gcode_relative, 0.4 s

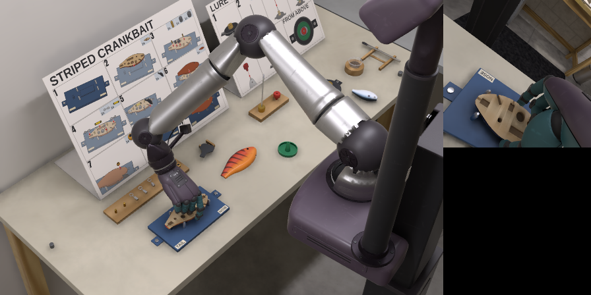R 427 162 31, 0 -2 -100, -99 12 0, 34, tips 16 14 124, 15 80 125, 6 45 63, -10 43 56, -22 42 51. Base. Camera -303 1023 1408, 41 -57 -71, -80 -59 1

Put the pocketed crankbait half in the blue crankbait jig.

G91 G1 X0.4 Y0.3 Z-0.2 A0.0 B0.0 C0.0 S39.4
M100 (thumb) -0.9 -15.8 0.9
M100 (index) -1.1 14.6 0.7
